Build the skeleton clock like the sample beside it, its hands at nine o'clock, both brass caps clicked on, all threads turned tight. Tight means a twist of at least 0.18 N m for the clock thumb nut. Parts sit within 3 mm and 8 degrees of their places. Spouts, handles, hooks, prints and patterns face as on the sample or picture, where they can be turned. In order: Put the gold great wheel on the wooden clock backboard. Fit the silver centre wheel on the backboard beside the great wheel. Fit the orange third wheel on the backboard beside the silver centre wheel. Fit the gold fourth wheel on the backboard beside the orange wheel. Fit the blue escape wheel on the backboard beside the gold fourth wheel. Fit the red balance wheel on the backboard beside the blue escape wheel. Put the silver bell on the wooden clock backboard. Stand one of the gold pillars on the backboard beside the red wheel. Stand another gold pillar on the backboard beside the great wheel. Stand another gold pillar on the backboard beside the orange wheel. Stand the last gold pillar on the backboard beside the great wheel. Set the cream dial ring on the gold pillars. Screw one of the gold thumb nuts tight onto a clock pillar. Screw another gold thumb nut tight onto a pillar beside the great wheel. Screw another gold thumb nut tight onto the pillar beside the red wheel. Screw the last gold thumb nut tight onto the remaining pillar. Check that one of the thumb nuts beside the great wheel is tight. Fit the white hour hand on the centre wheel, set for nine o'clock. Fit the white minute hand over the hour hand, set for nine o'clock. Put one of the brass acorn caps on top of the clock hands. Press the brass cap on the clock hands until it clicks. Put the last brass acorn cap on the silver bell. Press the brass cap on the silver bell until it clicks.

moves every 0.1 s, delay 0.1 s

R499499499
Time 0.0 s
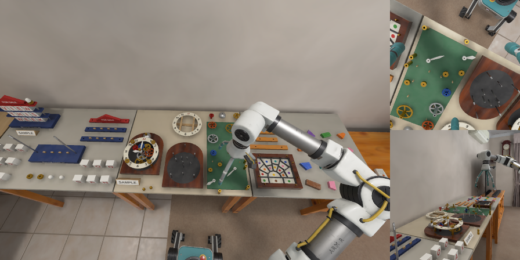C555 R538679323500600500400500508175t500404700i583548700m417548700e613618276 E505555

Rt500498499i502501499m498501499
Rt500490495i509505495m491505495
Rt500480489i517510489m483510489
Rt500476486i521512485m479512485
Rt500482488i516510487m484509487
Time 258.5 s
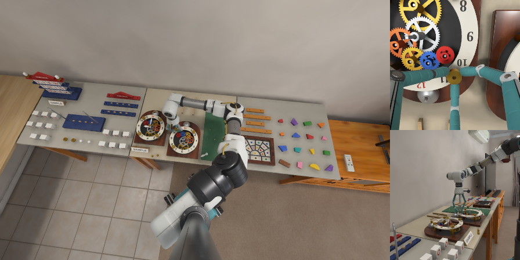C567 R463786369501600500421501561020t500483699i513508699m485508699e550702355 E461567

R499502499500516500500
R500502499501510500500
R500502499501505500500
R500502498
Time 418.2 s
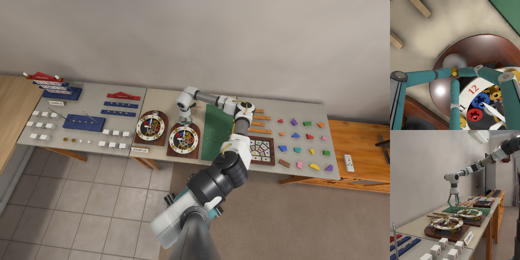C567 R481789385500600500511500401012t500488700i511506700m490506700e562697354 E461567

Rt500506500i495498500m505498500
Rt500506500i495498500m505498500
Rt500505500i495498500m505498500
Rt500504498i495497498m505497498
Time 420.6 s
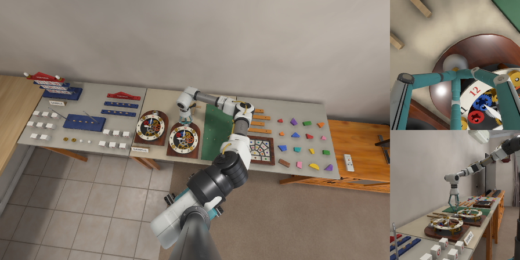C567 R481791387499600500511500401000t500496698i506505700m496505699e561698355 E461567

hold
hold
hold
R501510498
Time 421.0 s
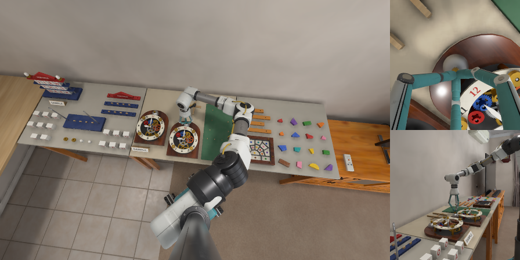C567 R481791388499600501511501401000t500497698i506505700m496505699e561698356 E461567

R501505498
R501499498
R501494498
R501489498
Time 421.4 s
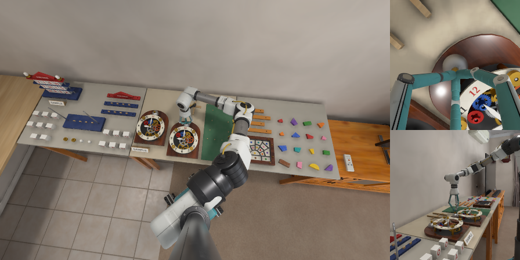C567 R481791386500600500511500401000t500496699i505504700m495504699e562698354 E461567

R500485498
R499487498t500508497i489493495m511493495
Rt500509497i488492495m512492495
R500497498t500510496i486492494m514491494
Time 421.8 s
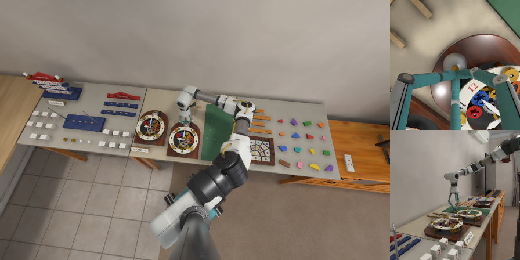C567 R481787385500600500511500401000t500496699i505503700m496503700e563696354 E461567

Rt500511496i485491493m515491493
Rt500513495i484490492m516490492
R500497498t500512495
R500488498t500499499i497498497m503498497
R499477497t500472501i522513501m478513501
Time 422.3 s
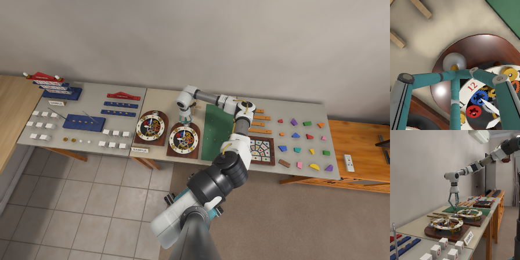C567 R481786385500600500511500401000t500495699i505503699m496503699e563696354 E461567

R498464491t500461501i538522500m461523500
R497456484t500459500i538522501m462522501
R495454474t500477499
R495458468t500491500
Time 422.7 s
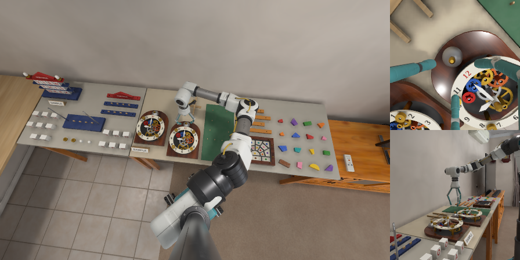C567 R480772380500600500511500401087t500451699i543525700m457525700e566691355 E461567

R494466467t500498500i502501500
R496474472
R497485482
hold
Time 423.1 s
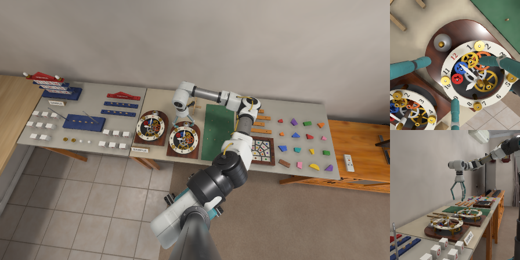C567 R479762371500600501511501401090t500449699i545526700m456526699e566689356 E461567

hold
hold
hold
hold
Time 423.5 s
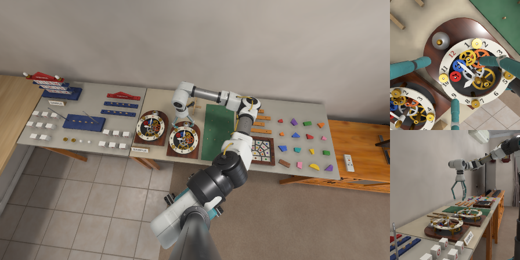C567 R479762370500600500511500401091t500449699i545526700m456526699e566689356 E461567

hold
hold
hold
hold
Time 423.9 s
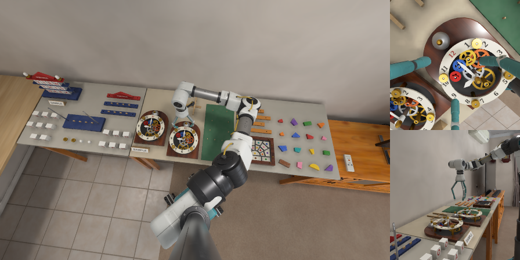C567 R479762370500600500511500401091t500449699i545526700m456526699e566689356 E461567

hold
hold
hold
hold
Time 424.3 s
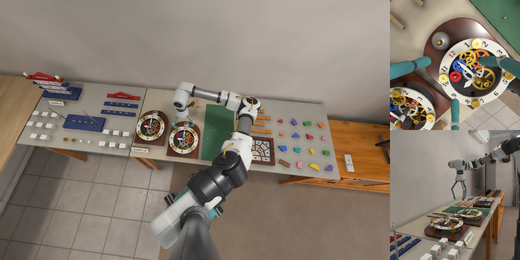C567 R479762370500600500511500401091t500449699i545526700m456526699e566689356 E461567

done
